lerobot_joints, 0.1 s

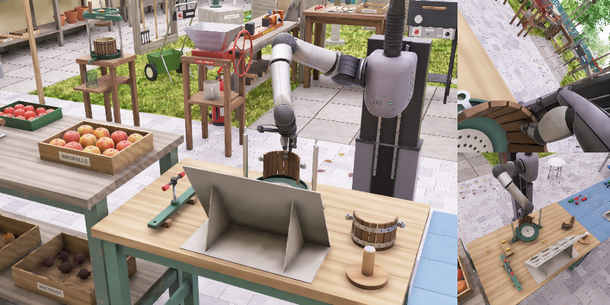R joints 131 43 19 100 132 81 14, 378 -277 144, 5 5 -100, -99 -12 -6, 3, tips 14 29 104, 20 45 105, 5 44 105, -9 36 47. Torso joints 777. Base. Camera 2060 315 938, -82 -40 -40, -43 90 -2
{"j1.pos": 130.9, "j2.pos": 43.5, "j3.pos": 18.5, "j4.pos": 100.5, "j5.pos": 131.8, "j6.pos": 81.1, "j7.pos": 13.7, "grip.pos": 3, "thumb_x.pos": 13.7, "thumb_y.pos": 29.1, "thumb_z.pos": 104.1, "index_x.pos": 19.9, "index_y.pos": 45.0, "index_z.pos": 105.1, "middle_x.pos": 5.4, "middle_y.pos": 43.5, "middle_z.pos": 104.7, "ring_x.pos": -8.6, "ring_y.pos": 36.0, "ring_z.pos": 46.8, "t1.pos": 777.3, "forward.pos": 0.0, "left.pos": 0.0, "turn_left.pos": 0.0}

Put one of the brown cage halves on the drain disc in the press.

{"j1.pos": 131.5, "j2.pos": 43.4, "j3.pos": 18.4, "j4.pos": 101.2, "j5.pos": 130.8, "j6.pos": 80.9, "j7.pos": 13.2, "grip.pos": 0, "thumb_x.pos": 16.7, "thumb_y.pos": 64.0, "thumb_z.pos": 84.2, "index_x.pos": 15.8, "index_y.pos": 28.4, "index_z.pos": 96.6, "middle_x.pos": 3.6, "middle_y.pos": 28.5, "middle_z.pos": 95.3, "ring_x.pos": -8.6, "ring_y.pos": 36.0, "ring_z.pos": 46.8, "t1.pos": 777.4, "forward.pos": -0.1, "left.pos": -0.1, "turn_left.pos": 0.0}
